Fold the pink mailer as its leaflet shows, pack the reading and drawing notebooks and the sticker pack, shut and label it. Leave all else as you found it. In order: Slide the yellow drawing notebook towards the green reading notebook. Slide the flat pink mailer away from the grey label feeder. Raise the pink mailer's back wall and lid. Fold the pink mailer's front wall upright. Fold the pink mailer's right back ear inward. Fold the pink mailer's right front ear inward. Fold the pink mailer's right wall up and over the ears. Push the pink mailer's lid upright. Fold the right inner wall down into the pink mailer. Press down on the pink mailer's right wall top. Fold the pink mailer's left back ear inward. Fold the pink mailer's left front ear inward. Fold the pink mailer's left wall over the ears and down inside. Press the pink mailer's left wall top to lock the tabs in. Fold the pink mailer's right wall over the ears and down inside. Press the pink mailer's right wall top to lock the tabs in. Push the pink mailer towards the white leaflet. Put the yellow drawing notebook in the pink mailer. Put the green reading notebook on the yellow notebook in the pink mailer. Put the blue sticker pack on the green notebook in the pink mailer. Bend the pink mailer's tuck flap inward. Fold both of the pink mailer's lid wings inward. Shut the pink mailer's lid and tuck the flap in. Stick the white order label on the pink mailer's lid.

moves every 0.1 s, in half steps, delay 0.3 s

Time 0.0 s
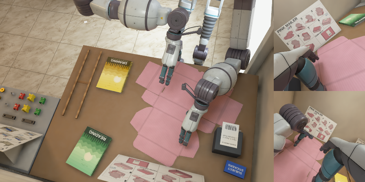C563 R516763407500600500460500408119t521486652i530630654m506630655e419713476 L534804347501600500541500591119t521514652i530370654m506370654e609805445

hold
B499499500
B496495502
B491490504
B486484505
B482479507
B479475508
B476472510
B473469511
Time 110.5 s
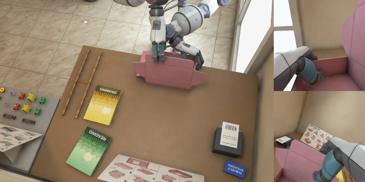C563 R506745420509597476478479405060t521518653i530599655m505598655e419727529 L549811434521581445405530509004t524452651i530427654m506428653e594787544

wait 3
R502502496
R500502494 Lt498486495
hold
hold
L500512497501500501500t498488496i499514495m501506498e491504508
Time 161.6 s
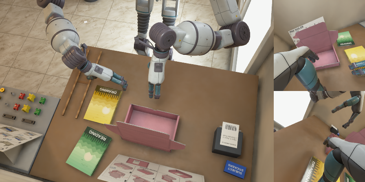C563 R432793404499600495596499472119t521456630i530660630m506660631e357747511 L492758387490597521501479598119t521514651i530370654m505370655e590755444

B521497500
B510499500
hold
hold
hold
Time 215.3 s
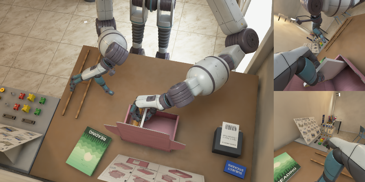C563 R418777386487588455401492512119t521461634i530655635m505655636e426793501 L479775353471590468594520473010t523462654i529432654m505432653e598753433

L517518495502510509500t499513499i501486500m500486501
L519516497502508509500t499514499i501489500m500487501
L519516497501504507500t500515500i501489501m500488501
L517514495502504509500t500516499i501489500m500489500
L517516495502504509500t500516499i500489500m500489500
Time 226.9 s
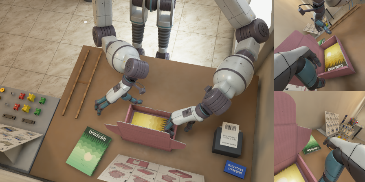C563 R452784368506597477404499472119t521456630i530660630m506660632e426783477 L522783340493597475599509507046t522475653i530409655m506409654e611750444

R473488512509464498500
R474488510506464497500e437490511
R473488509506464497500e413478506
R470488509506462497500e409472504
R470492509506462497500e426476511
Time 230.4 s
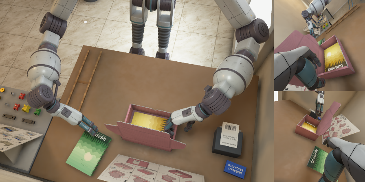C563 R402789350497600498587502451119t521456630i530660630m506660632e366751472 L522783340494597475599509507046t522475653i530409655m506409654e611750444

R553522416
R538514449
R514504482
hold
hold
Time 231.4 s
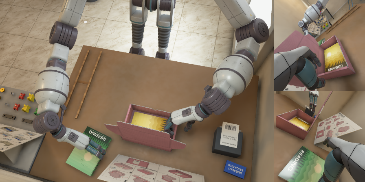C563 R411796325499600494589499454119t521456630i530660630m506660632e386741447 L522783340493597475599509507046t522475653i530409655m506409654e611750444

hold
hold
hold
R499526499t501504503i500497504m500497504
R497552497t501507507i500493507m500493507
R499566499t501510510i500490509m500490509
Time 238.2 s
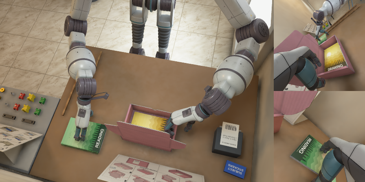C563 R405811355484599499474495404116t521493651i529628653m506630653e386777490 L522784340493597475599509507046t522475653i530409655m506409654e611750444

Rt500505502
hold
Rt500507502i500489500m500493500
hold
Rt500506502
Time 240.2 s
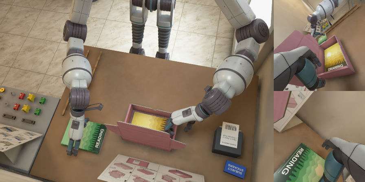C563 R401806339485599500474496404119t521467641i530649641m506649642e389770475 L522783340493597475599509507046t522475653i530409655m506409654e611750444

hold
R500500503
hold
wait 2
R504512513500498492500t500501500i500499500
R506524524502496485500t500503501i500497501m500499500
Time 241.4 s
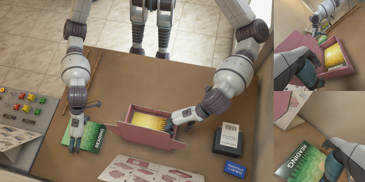C563 R402810344492600501476499403119t521469641i530647642m506649642e388772480 L522783340493597475599509507046t522475653i530409655m506409654e611750444

R500522500e497500503
R500514503t500499499
hold
R499510501m500499501
hold
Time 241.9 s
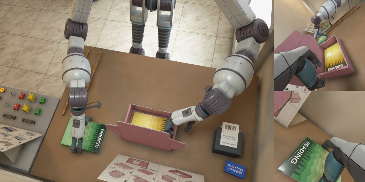C563 R402816344495600501476500403119t521469642i530647642m506648643e388774482 L522783340493597475599509507046t522475653i530409655m506409654e611750444

Rt500502501m500497502
R499508499t500505503m500494504
hold
Rm500494504
Rm500494504
Rm500493504
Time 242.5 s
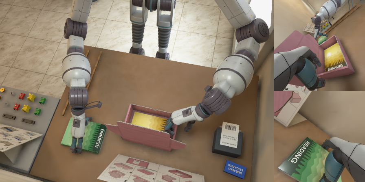C563 R402816344495600500476499403119t521469642i530648642m506648643e387774482 L522783340493597475599509507046t522475653i530409655m506409654e611750444

R499510501506500500500
R500502500507500505500t500498498m500492504
R501492499509500510500t500499499m499496501
R503484497508500512500t500503501i500496502m499495501
R503480500505500512500
R507484523504500507500t500504502i500496502m500497501
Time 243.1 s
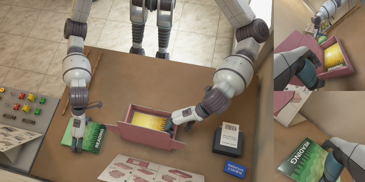C563 R402815344492600501476499403119t521471643i530647642m506645647e388774482 L522784340493597475599509507046t522475653i530409655m506409654e611750444

R514494544t500504502m500498501
R514504557t500504502i500497502m500498501
R513508556
R508510539t500503501i500497501m500496501
R506514519t500504502i500497502m501495502
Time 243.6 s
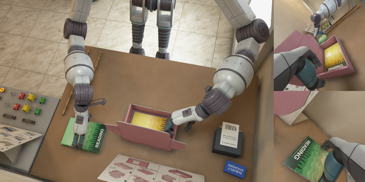C563 R404811350485599503476500403119t521476645i530643644m505642648e387773482 L522783340493597475599509507046t522475653i530409655m506409654e611750444

Rt500504502i500497501m501494502
Rt500504502i500496502
Rt500505502i500495502m501492503
Ri500494503
Rt500505501m501491503
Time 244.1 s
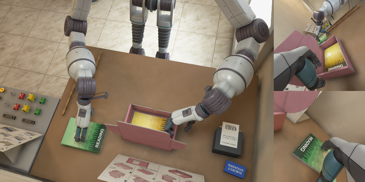C563 R406812357484599502476498403119t521482648i529640646m505643648e386777490 L522783340493597475599509507046t522475653i530409655m506409654e611750444

Rt500505501i501493503m501491503
Rt500504501i501493503m501491503
Rt501503501
Ri501493503m501492503
Rt500502501m501492503
Rt500502501i501493503m501492503
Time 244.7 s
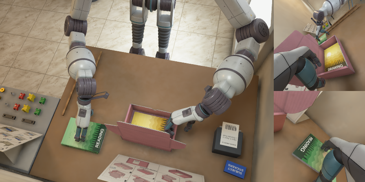C563 R406812356484599501476497403119t521490650i529638648m505639649e386777490 L522783340493597475599509507046t522475653i530409655m506409654e611750444

Rt500502501i500493503m501491503
Rt500502501i500493503
Rt500502501i500493503m501491503
Rt500502501i501492503m501491503
Rt500503501m501490503
hold
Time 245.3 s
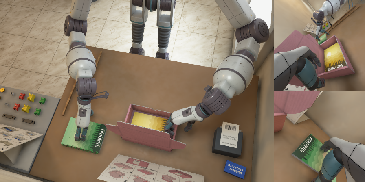C563 R406811356484599501476497403119t521493652i529635650m505637651e386777490 L522783340493597475599509507046t522475653i530409655m506409654e611750444

R500508506t500499500i501495502m501493502
R500494506t498488497i501504497m501502497
R496482493t503476491i500513492m501510493
R491476473t505474489m500516490
R489482461t501482491i500512492
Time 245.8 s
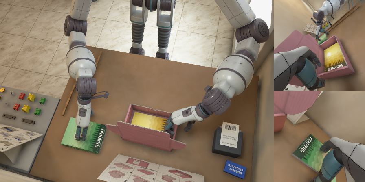C563 R406811357484599501476497403118t521495653i529632651m505634652e386777490 L522784340493597475599509507046t522475653i530409655m506409654e611750444

R489496458t496492495m500506496
R489500461t497498498
R489500464e501482472
R493502474i500501500
hold
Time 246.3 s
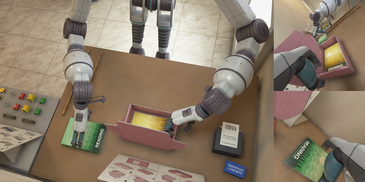C563 R404807349485599504476501403119t521467641i530648641m506649642e387774482 L522783340493597475599509507046t522475653i530409655m506409654e611750444

hold
R500500500
hold
R497510500497500494500t500501500i500499500m500499500
R497526500495500483500t500504502i500497502m500498501
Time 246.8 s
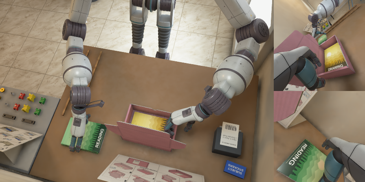C563 R402807345485599504476501403119t522467641i530649641m506649642e387771478 L522783340493597475599509507046t522475653i530409655m506409654e611750444

R496534501497502481500t500501500i500499501
R496532501t500502501m500499500
R500528500497500497500t500505503i500498501m500498501
R501526499t500499500i500499501m500500501
R500522500
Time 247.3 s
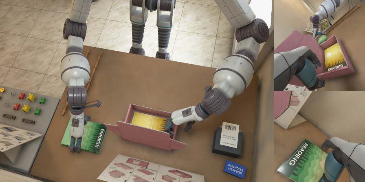C563 R402812344495600502476501403119t522470642i530647642m506647643e387772480 L522783340493597475599509507046t522475653i530409655m506409654e611750444

Rt500497498m500501500
hold
hold
hold
Rt500503502i500496503m500497503
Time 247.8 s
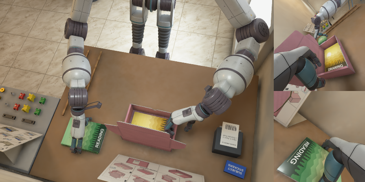C563 R402816344495600500476499403119t522469642i530647643m506648643e388774482 L522783340493597475599509507046t522475653i530409655m506409654e611750444

Rt500505503i500495504m500495504
Ri500494504
Ri500499500m500494504
R500512503t500499499m500493504
Rm500493504
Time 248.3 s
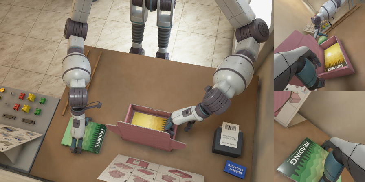C563 R402816344495600500476498403119t521470642i530645645m506647645e388774482 L522783340493597475599509507046t522475653i530409655m506409654e611750444

Rm500492504
Rm500491504
Rm500491504
Rm500491504
hold
Rm500490504
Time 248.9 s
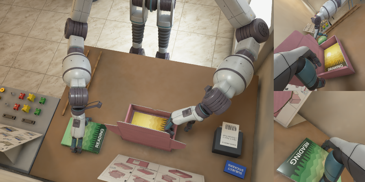C563 R402815344494600498476497403119t521469642i530644644m506646647e388774482 L522783340493597475599509507046t522475653i530409655m506409654e611750444

R500514503509500498500
hold
Rm500490504
hold
R498514504m501489504
Rm501489504
hold
hold
Rm500489504
hold
Rm500488504
Rm500488504
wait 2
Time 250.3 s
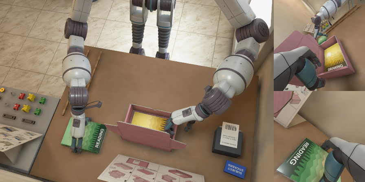C563 R402815344494600498476497403119t521471643i530643645m505645649e388774482 L522783340493597475599509507046t522475653i530409655m506409654e611750444

hold
hold
hold
Rt500506503i500496502m500491502
Rt500512505i500492503m500488502
Rt500518507i500489504m500485503
Ri500489504
Ri500489504m501485504
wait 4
R500512503513500496500
R500506500520500495500
R499502496526500493500
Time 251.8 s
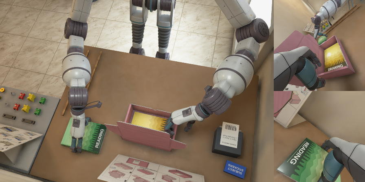C563 R402815344494600498476497403119t522474644i530642645m506644648e388774482 L522783340493597475599509507046t522475653i530409655m506409654e611750444

R499502496527500491500
R499504499526500493500
R499506501522500494500
R501510513517500495500
R507512529t499513504i499488504
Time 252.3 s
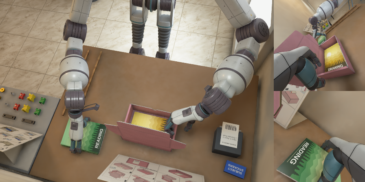C563 R402812343497599510476509403119t522474644i530642645m505643648e388770476 L522783340493597475599509507046t522475653i530409655m506409654e611750444

R511514544
R513514553
R513514553
R512516549
R510516537509500498500
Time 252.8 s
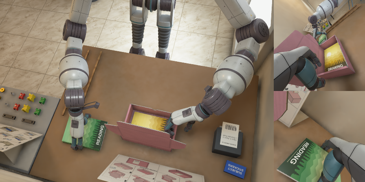C563 R404811349498599514476513404119t522474644i530642645m506644648e388770476 L522783340493597475599509507046t522475653i530409655m506409654e611750444

R506520524504500499500
R502520514504500499500
Rt499511504i500487505m500484505
hold
hold
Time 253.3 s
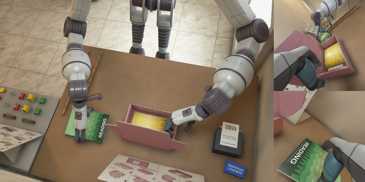C563 R406812357497599511476510403119t522474644i530642645m506644648e386775486 L522783340493597475599509507046t522475653i530409655m506409654e611750444

hold
R500518506507502502500t498506502i500494502m500492502
R500520506503502506500t501500500i500500499m501500500
R500520506501500510500t499499500i500501500m500501500e496500504
R500518503499500511500t500499499i500500499m499501500
R500518500497500511500t503498498i500499500m499500499
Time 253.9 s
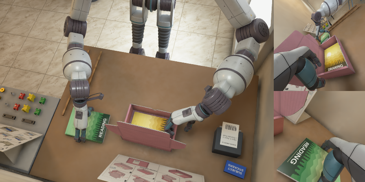C563 R406813357495599509476508403119t521474644i530643645m506644648e386775487 L522783340493597475599509507046t522475653i530409655m506409654e611750444

R500516500497500511500t502498499i500500499m500500499
R500510500498500507500t497496498i500502498m500503497
R500506500t496496498i500502498m500504497
Rt498496497i500502498m500503498
Rt499498498i500501500
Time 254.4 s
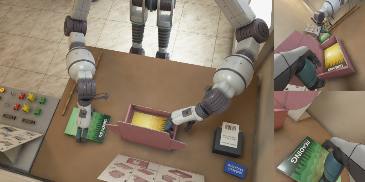C563 R406815357485599504476500403119t523471643i530646643m505647647e385777490 L522783340493597475599509507046t522475653i530409655m506409654e611750444

Rt501500500m500493503 L493502504t500498500i500502500m500502500
Rt501499500i500496504m500490505 L460496518t500499500i500501500m500501500
Ri500495504m500491505 L423490535t500494499i500504499m500502499
Ri500494504m500497500 L403484542t500499500i500502500m500501500
L402480547t500498500i500502500
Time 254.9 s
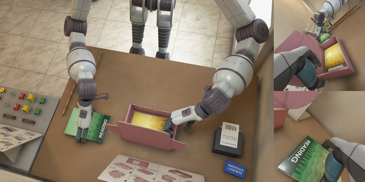C563 R406815357485599504476500403119t520469641i530648641m505647645e386777490 L521783340493597475599509508044t522474653i530410655m506410654e611750443

Rt500507503i500496501m501494501 L407470547499504501500t500492499i500506499m500503500
Rt500513506i499491503m500491503 L419466544t500499500i500501500m500502500
Rt500519508i499488505m500489504 L452476528499504501500t500496500i500503500m500502500
Rt500517507i499488505 L484494512500502500500t500504501i500497501
Rt500518506i500487505m501489503
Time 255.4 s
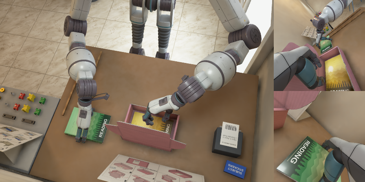C563 R406815357484599504476500403119t521470642i530644644m505644647e386777490 L496777352493596474599509506034t522468652i530415654m506412654e603754440

hold
hold
hold
Rt499515506m500488504 L499500499
L499498496
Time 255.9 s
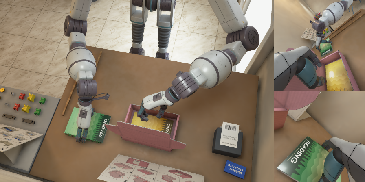C563 R406815357484599503476500403119t522473643i530644645m505643647e386777490 L492775354493596474599509505037t522471653i530413655m506413654e601755439

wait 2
L500502500
hold
R500494506 L485486511499502501500
R502470514 L460456531496506501500
R507444523500500494500t498515505m501488503 L447430546494510500500
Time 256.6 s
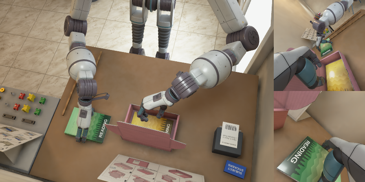C563 R406815357484599503476499403119t521472644i530644645m505643648e386777490 L492774354493596474599509505037t522471653i530413655m506413654e600755438

R511430530496500484500 L452416552493512501500
R515436535493500474500 L459416553493514501500
R518444532492500467500 L462416551493514501500e477486469
R519450529492500464500 L462412548493514501500e473484465
R517456528492500464500 L464414546493516501500e472480463
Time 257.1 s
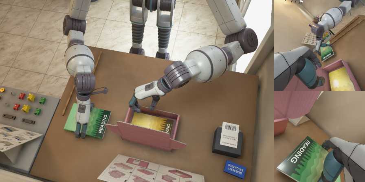C563 R407805361489599503476500403119t522472644i530644645m506643648e383777492 L483761361490595470600510498037t522471653i530413655m506413654e598753434

R517456528490502463500 L465412548493516501500
R520456528492502461500 L465414548493514501500
R526460525492500461500 L473434538496510501500
R529462520490500463500 L486468518
R533466516490500463500t499514505i500485506e516516532
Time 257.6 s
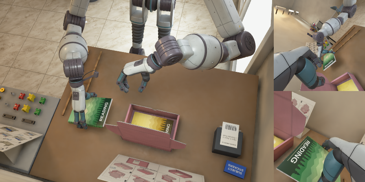C563 R414792369521598494475499403119t521473644i530644645m506643648e382780503 L472738374485592465598510484037t522471653i530413655m506413654e591748425

R536470513492500464500
R539470510492500464500 L501500499500502500500
R543474509490502463500
R548476505490502463500
R551478502489500464500
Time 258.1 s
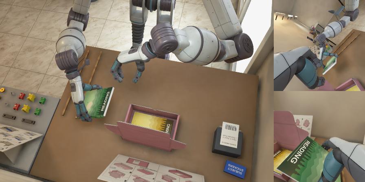C563 R423781374552584487476500403119t521473644i531644645m506643648e386784511 L469729379483591463597510480037t522471653i530413655m506413654e588745421

R554478500489500464500
R557482497490500463500
R558484496490502463500
R560482494490502463500t500513504m500487503e538516514
R563484494492500464500e520510516
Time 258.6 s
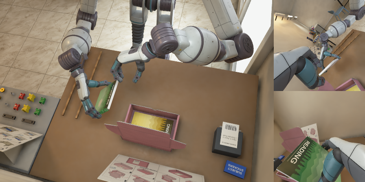C563 R437774375577561480475499403119t521473644i531644645m506643648e398790516 L469729379483591463597510479037t522471653i530413655m506413654e588745420

R560484494490500466500e508504515
R563484494489500464500e513504515 L492512497
R563486494490502463500e512504513 L482540489
R550490495494502470500e505504509 L477556483
R521494497496500484500e498500504 L481550482
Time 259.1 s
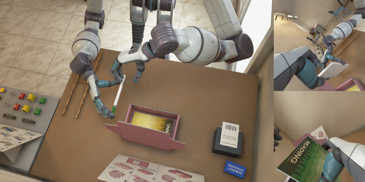C563 R454767374592530476475500403119t522473644i530644645m506643648e407794520 L469729379483591463597510479037t522471653i530413655m506413654e588745420

R503498500e499500501 L487546482
Re499500501 L491542484
L493534490
L497514494
hold
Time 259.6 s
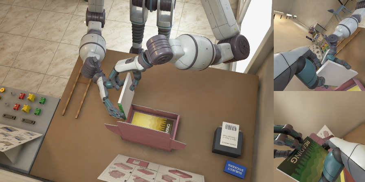C563 R464764372596510474474500403119t522473644i530644645m506643648e408794521 L464741375483592464597510479037t522471653i530413655m506413654e585750423

Rt498511504
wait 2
R500498500
L501498501
hold
R501498501
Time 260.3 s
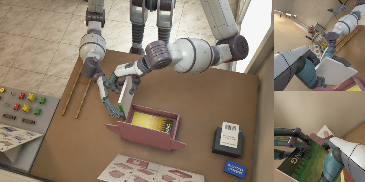C563 R464765373596510474474500403119t520473644i530644645m506643648e408794521 L463745373483591463597510479037t522471653i530413655m506413654e585752424

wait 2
Rt501511504m500486503 Lt500498500i500503500m500501500
Lt500494500i500506500m500505500
Li500506500
Lt500495500i500506500m500505500
Lt500496500i500506500m500505500
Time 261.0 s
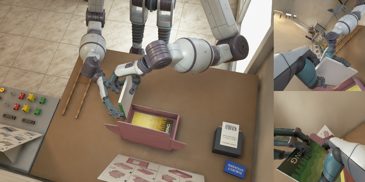C563 R464764373596510474474500403119t521473644i530644645m506643649e408794521 L463745374483591464597510479036t522470653i530414655m506414654e585752424

Lt500496500i500506500m500505500
Lt500496500i500506500m500505500
Lt499496500i500506500m500505500
Rt498510503i500484505 Lt499495500i500507500m500505500
Lt500495500i500507499m500505500
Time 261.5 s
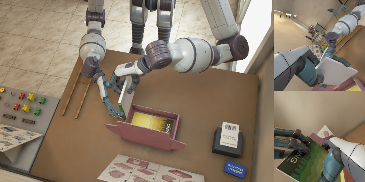C563 R464764373596510474474500403119t522473644i530644645m506643649e408794521 L463745374483591464597510479019t522462653i530424655m506422654e585752424

Lt500495500i500507499m500505500
Lt500500499i500502499m500505500
Lt501490497i500507498m500502499
Lt502480493i500513495m500504497
Lt503472490i499517493m501506496
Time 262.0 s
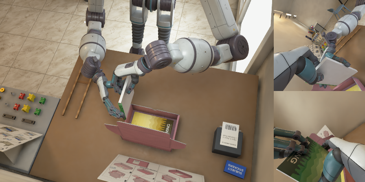C563 R464764373596510474474500403119t521473644i530644645m505643649e408794521 L463745374483592464597510479008t521458654i530431655m506429655e585752424

hold
Li499518493m501507497
hold
hold
hold
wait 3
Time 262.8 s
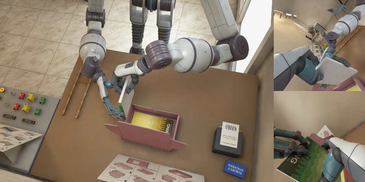C563 R464764373596510474474500403119t521473644i530644645m506643648e408794521 L463745374483592464597510479005t522456653i531432655m507429654e585752424

hold
Rt498505502i500492503m500493502
Rt501500500i500500501m500500501
Rt499499500i500501500m500501500
Rt500499499i500500499m500500499
Rt500499499i500500499m500500499
R500500500t499498499i500500499m500500499
Rt500494497i500504496m500504496
Rt499490492i500508492m500508491
R500500500t502491491i500510491m500509490
Rt502497495i500506495m500507492
